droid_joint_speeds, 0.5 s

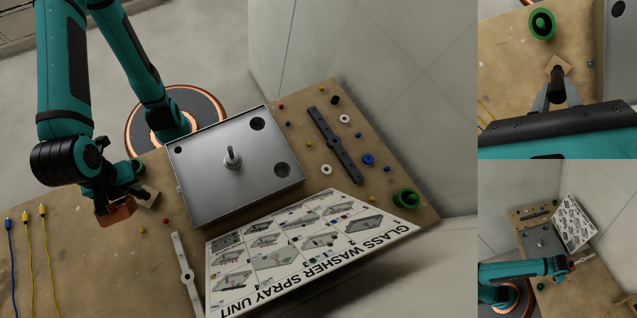R joints 7 -15 116 0 79 -13, 491 -53 121, 0 0 -100, -11 99 0, 27. Camera 725 220 712, -36 6 -93, 29 95 -6

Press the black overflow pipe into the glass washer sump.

[-0.10, -0.08, 0.01, 0.00, 0.07, 0.10, 0.84]
